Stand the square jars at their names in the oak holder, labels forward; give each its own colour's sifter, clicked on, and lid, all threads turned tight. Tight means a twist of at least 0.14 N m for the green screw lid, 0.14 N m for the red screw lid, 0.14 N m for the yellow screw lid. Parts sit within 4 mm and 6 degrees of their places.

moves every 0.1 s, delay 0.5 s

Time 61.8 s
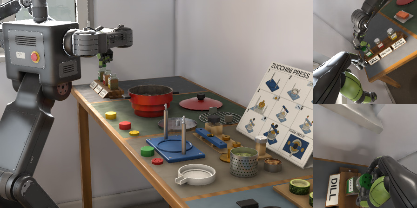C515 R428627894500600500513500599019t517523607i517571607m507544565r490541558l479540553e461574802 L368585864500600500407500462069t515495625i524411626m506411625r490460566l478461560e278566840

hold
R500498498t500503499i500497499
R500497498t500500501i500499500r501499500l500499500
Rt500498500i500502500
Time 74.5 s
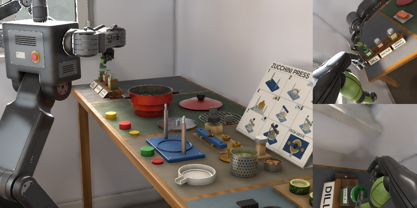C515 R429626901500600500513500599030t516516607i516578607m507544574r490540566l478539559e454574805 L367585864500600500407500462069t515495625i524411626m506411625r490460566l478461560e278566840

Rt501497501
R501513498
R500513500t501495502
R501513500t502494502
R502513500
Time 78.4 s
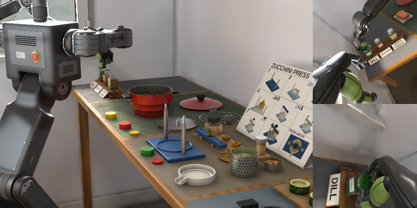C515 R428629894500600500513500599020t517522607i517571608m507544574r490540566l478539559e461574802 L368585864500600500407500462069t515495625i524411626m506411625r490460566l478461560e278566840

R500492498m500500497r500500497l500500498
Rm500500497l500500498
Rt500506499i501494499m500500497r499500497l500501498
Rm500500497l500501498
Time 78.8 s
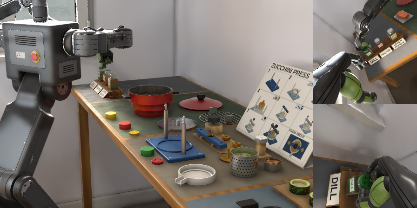C515 R428629894500600500513500599021t516522606i517571607m507544573r490540564l479539558e461575802 L368585864500600500407500462069t515495625i524411626m506411625r490460566l478461560e278566840

Rm500500497r500501497l500501498
R500502498
R500505498m500500497r500501498l500501498
R500505499
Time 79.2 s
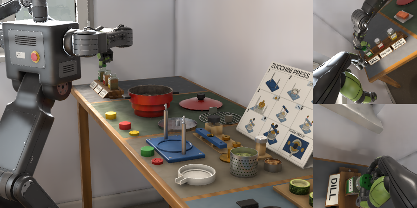C515 R428627894500600500513500599020t517522606i517570607m507544569r491540561l479539555e462573802 L368585864500600500407500462069t515495625i524411626m506411625r490460566l478461560e278566840

R501502499
Rm500501499r500501499
hold
hold
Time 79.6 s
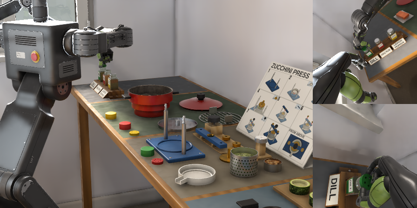C515 R428627894500600500513500599019t517523607i517570608m507544566r490541558l478541553e462574802 L368585864500600500407500462069t515495625i524411626m506411625r490460566l478461560e278566840

R500498498t500503499i500497499
R500497498t500499500i500499500m500499500r500499500
Rt500498500i500502500
Rt499496500i500504500
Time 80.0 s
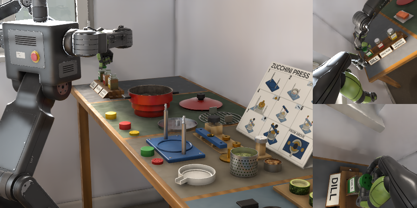C515 R428629894500600500513500599020t517523607i517570608m507545563r490542556l478541551e461574802 L368585864500600500407500462069t515495625i524411626m506411625r490460566l478461560e278566840

R500498499t497493500i499507499m500499503r500499502l500499501
R500496499t499494500i499507499m500500506r500499504l500499504
R500490500t500497500i499504500m500500506r500499507l500499503
R501486503m500500506l501499505
R502490512m500500506l501499504
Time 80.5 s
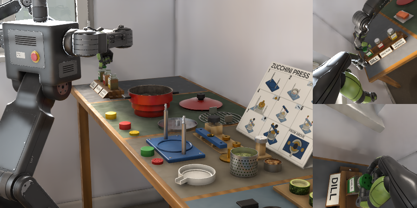C515 R428629894500600500513500599021t517521607i517571608m507544563r490541556l478541551e461574802 L368585864500600500407500462069t515495625i524411626m506411625r490460566l478461560e278566840

R503497519i500499500r500501503l501499504
R502501513r500500502l500500502
hold
R501501499r500500501l500500501
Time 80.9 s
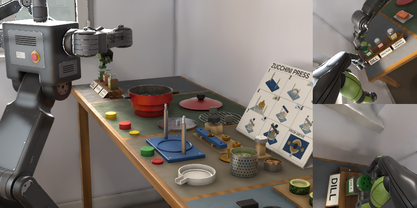C515 R428627895500600500513500599031t515515607i516578607m507544568r490540560l478540554e461573802 L368585864500600500407500462069t515495625i524411626m506411625r490460566l478461560e278566840

R501502498
hold
R500501498
hold
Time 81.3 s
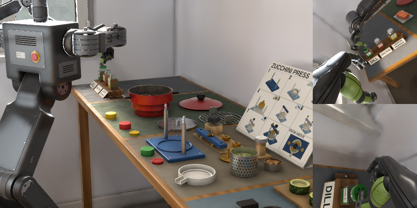C515 R429625901500600499513501599030t516516607i516578607m507544574r490540565l479539559e454573805 L367585864500600500407500462069t515495625i524411626m506411625r490460566l478461560e278566840

Rt501500500
R501501498
R501503498
R501506498t501499500
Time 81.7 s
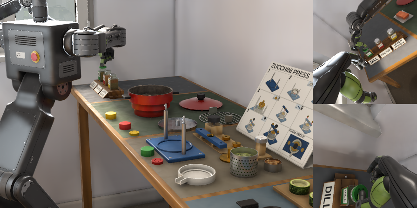C515 R429626901500600500513500599030t515516607i516578607m507544574r490540566l479539560e454573805 L368585864500600500407500462069t515495625i524411626m506411625r490460566l478461560e278566840

R502510498
R502514498
R502514498
hold
Rt501496501
Rt501496502
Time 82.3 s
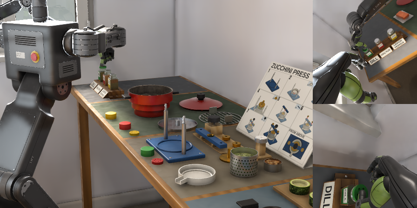C515 R429626901500600500513500599029t516517606i516578607m507544574r490540566l479539560e454574805 L367585864500600500407500462069t515495625i524411626m506411625r490460566l478461560e278566840

R502514499t501495502
R502516499
R502517499t500495502
R502517499t500495502
hold
